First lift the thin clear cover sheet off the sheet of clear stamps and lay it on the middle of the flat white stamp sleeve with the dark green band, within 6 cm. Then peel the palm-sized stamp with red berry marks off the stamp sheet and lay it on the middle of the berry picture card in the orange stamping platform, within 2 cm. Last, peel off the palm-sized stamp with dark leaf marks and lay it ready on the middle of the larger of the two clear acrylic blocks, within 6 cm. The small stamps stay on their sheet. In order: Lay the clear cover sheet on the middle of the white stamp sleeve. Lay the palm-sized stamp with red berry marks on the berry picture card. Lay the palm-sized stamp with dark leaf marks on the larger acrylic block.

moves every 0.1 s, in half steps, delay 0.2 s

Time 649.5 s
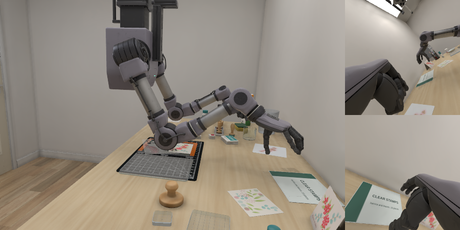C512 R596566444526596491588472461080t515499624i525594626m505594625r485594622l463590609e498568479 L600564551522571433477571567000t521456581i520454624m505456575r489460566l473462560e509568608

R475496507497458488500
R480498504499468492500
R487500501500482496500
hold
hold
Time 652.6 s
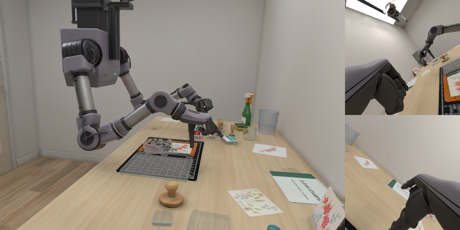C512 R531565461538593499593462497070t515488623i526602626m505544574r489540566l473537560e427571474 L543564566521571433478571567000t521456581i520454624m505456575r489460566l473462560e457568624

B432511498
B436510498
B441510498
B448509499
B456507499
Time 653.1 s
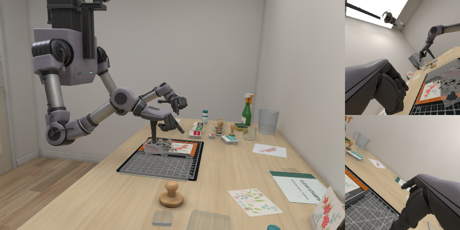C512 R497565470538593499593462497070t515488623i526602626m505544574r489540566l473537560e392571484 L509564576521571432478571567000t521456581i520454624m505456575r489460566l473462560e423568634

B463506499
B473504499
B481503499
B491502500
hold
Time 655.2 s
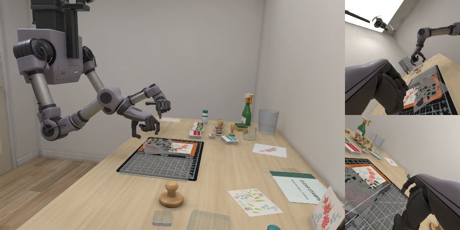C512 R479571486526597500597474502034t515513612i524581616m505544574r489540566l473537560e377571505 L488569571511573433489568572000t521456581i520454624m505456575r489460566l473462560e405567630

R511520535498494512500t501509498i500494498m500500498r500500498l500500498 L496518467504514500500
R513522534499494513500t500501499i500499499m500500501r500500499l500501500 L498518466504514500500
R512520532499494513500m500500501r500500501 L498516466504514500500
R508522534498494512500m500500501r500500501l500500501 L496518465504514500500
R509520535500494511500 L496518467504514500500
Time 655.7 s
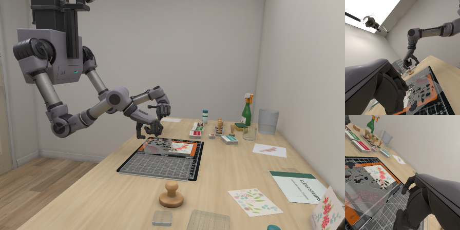C512 R481577495516599500599484507023t516521608i523573609m505544573r489540565l473538559e383570515 L487574563503576435497565576000t521456581i520454624m505456575r489460566l473462560e409564621

R511522535500496511500 L496518467504512500500
R512520532500496511500 L499518468504512500500
R508518529498496512500 L498516470502512499500
R507514525500496509500 L498512475502510499500
R505512517501496506500 L498508481503506501500
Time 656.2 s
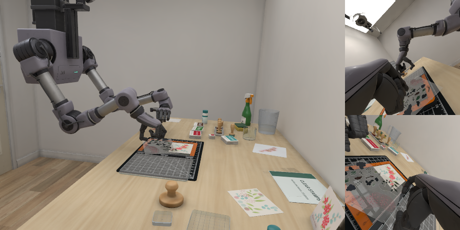C512 R483582504505600500599495511027t515517608i524575609m505544574r489540566l473538560e388567523 L486579554495578438506563578000t521456581i520454624m505456575r489460566l473462560e414560614

R502508510 L498506490503504501500
L498502496
hold
hold
R502508499 L499508478
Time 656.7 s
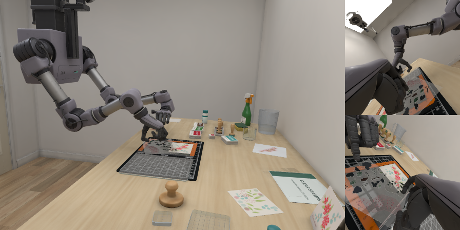C512 R484585508500600500599500514027t515517608i524575609m505544574r489540566l473538560e390566526 L486581550491579439511562578000t521456581i520454624m505456575r489460566l473462560e417557610

R502516499 L496516456
R502526499 L492524432
R504528498498498501500 L491528423
R503530501 L492530423499500498500
R502524499 L495526433
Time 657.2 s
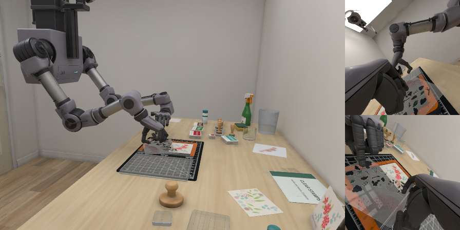C512 R484588508500600500599500514027t515517608i524575609m505544574r489540566l473538560e389566526 L485584542491579439511562578000t521456581i520454624m505456575r489460566l473462560e417556605

R500520500 L494524452
R502514499 L496522471
R502512499 L499520487
R500512500 L500520496
R500510500 L500518500
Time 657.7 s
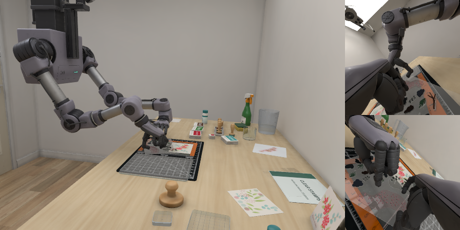C512 R485594508500600499599500515027t515517608i524575609m505544574r489540566l473538560e388567525 L484591527492579439511562578000t521456581i520454624m505456575r489460566l473462560e419551597

R500508500 L500516500
R500506500 L498518501i500499500
R498506501 L498520501
Li500499500
Li500500501
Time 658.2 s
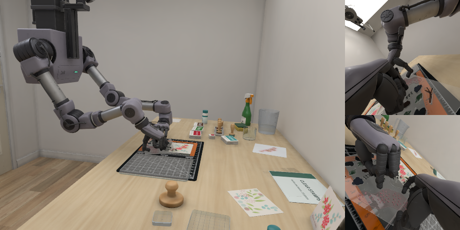C512 R485596508500600500599500515027t515517608i524575609m505544574r489540566l473538560e387567525 L484593526492578438511562578000t521456581i520453625m505456575r489460566l473462560e420550597

L496520500
hold
Rt500503501i500499501 Li500502499
Rt500506501i499496501
R497504499t500506500 Li500504499
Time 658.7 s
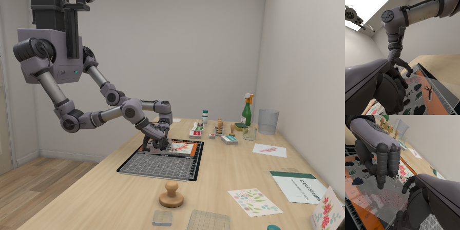C512 R485596508500600500599500515027t515517608i523575609m505544574r489540566l473538560e387567525 L484594527492578438511562577000t521456581i521449626m505456575r489460566l473462560e421549597

Rt500503500i499495500 Li500505499
Rt500499500i499495500 Li500505498
Rt501502499i500497499
Rt501504499i500497499m500500498r500500499l500500499 Li499507498
Rt500506499i500496499m500500497r500500498l500500498 Li499506498
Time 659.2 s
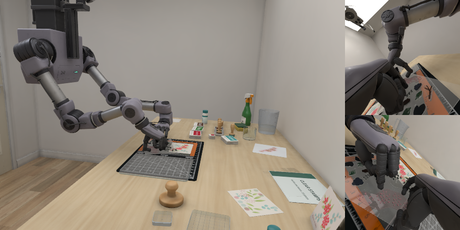C512 R485596508500600500599500515023t515520609i523571610m505544574r489540566l473538560e387567525 L485594527492578438511562577000t521456581i521449626m505456575r489460566l473462560e421549597

Rr500500497
Rm500500498l500500498 Li499507497
hold
Li499508497
R496502500 Li499508497
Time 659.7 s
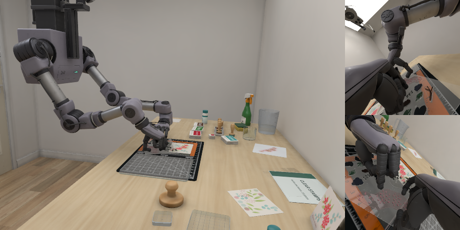C512 R486596508500600500599500515022t516520608i523571609m505544571r489540563l473538557e387567525 L485594526492578438511562577000t521456581i521450625m505456575r489460566l473462560e421549597

R496500500
R497500499 Li499509496
R497500499
R497498499
Li499507497
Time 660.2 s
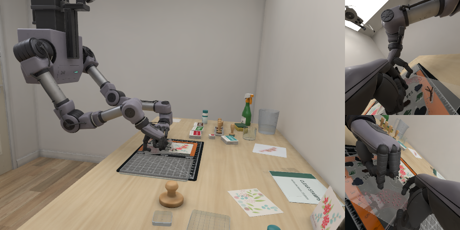C512 R485596508500600500599500515022t515521609i523571610m505544571r489540563l473538557e387567525 L484594526492578438511563577000t521456581i520452625m505456575r489460566l473462560e421549597

hold
Ri500494498m500500499
R497498499
Rt500507498i499492497m500500499r500501499l500501499
Rm500500499r500501498
R497498499t500508498i499491497m500500499
Rt500509498i499490496m500500499l500500499
Rt500509497m500500499r500500499
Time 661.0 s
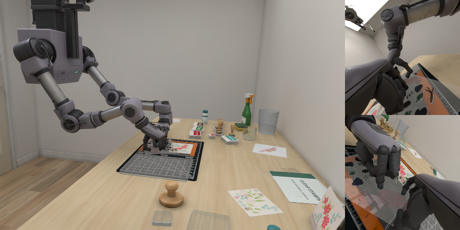C512 R485596508500600500599500515021t515521609i523571610m505544569r489541561l473539556e387567525 L484593526492578438511562577000t521456581i520453624m505456575r489460566l473462560e420549597

Rt500510497i499489495m500500499l500500499
R497496499 Li500506497
Rt501511496i499487494m500500499r500500499
hold
R500496500t501512496i499486494m500500498r500501499l500501499
R500494500 Li500505498
Rt501514495i499485493r500501499l500501499
hold
R499492498t501516494i499483492m500501499r500500499l500500499
hold
R499490498t501517494i498482491m500500499r500500499l500500499 Li500505498
R496498502 Li500504498
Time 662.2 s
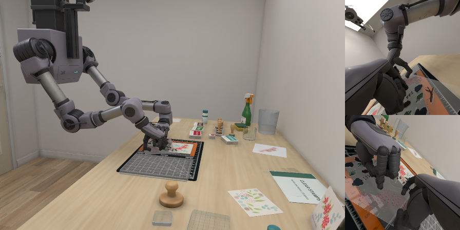C512 R485595508500600499599500515021t515522609i523571611m505544566r488542558l472540553e388567526 L484593526492578438511562577000t521456581i520453624m505456575r489460566l473462560e421549597

R496498502t506518493i499481490m500500499r500500499l500500499
R496494502 Li500503498
R498490501t506520492m500501498r500501499 Li500503498
R498488501 Li500502499
R498486501
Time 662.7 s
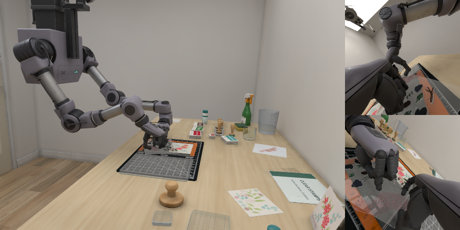C512 R485593507500600499599500515020t513522609i523570610m505545564r488542557l472540552e388567525 L484593526492578438511562577000t521456581i520453624m505456575r489460566l473462560e421549597

R498486501 Li500501499
R498486501 Li500501499
R498492501501500502500 Li500500499
Ri498481490r500500499l500501499
Li500500499
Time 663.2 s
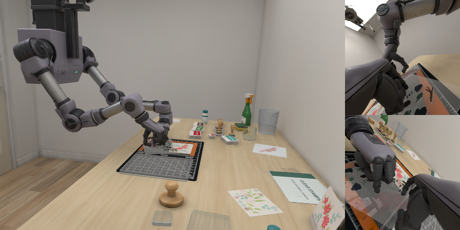C512 R485589507500600499599500515021t513522609i523570610m505545563r488543557l472539552e389566526 L485594526492578438511562577000t521456581i520452625m505456575r489460566l473462560e421549597

Li500500499
hold
Li500499500
hold
R497502499
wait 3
R503502501500502500500 L495512498i500499500
R510500502500506500500 L494506496
R522500506501508502500 L495498493i500499500
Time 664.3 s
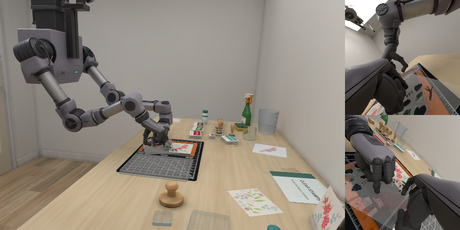C512 R485589508500600500599500515021t513522609i523570610m505545563r488543556l472540551e390566525 L485594526492578438511562577000t521456581i521451625m505456575r489460566l473462560e421549597

R531498506501512502500 L497488493
R544500507499516503500 L500476496i500496501
R555500511500520504500t506520492 L502468504i500497501
R570498515500524504500 L506470519i500497501
R578498514500528504500 L509472535i500496501
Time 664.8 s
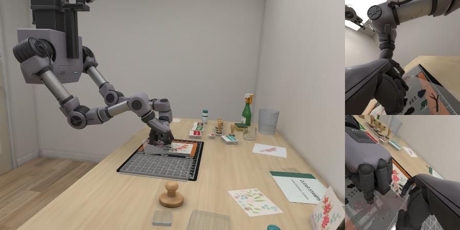C512 R493589509497600500600503505020t511522609i523569610m505545563r488543556l472540551e395563527 L484590525492579439511562578000t521456581i520454624m505456575r489460566l473462560e419550596

R583500514500532504500t508521491 L511478556i500496501
R581502515500532504500 L514482568
R569506513500526504500 L516484572i500498501
R557510510499522503500 L518484566
R535518506498514501500 L514488553i500499500
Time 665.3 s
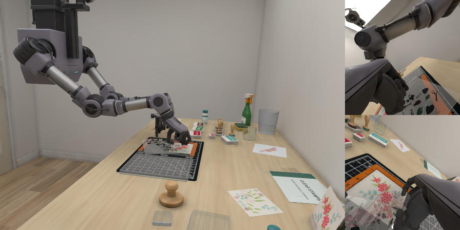C512 R513589513492600502598508480021t516521610i523568609m505545563r488543556l472540551e411549528 L487584538492579439511562578000t521456581i520454624m505456575r489460566l473462560e418553601

R519524505500508500500 L509492540
R507524501t503521490i499483492 L506496524
R502520499t503517493i499487495 L502498510i500501500
R499514498t502511495i499492497m500500499l500500499 Li500502499
R499512498t502509496i499493497 Li500501500
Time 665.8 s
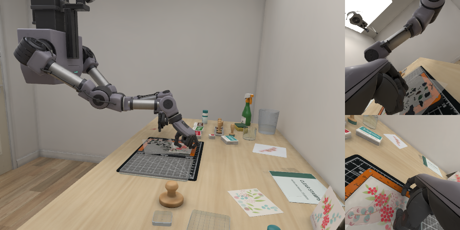C512 R519594514491600503595509471020t516522610i523568609m505545563r488543556l472540551e420539527 L490581549492579439511562578000t521456581i520453624m505456575r489460566l473462560e420554610

R500506500 Li500499500
Li500499500
Rt501508498i499491497l500500501
hold
Rt500506498i499493498
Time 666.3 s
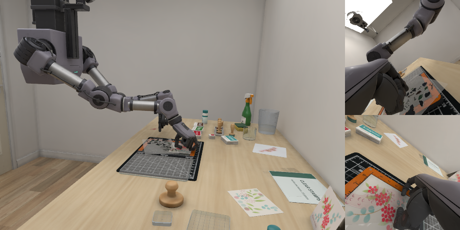C512 R519596514491600503595509471018t517524608i523568609m505545562r488543556l472540550e420539527 L490581549492579439511562578000t521456581i520455624m505456575r489460566l473462560e421554610

Rt501502499i500498499l500500499
R500498500t500500499i500501500l500500499
R500494500t500499500
R500490500i500502500
R500482500t500497500i500503500m500499502r500499502l500499501
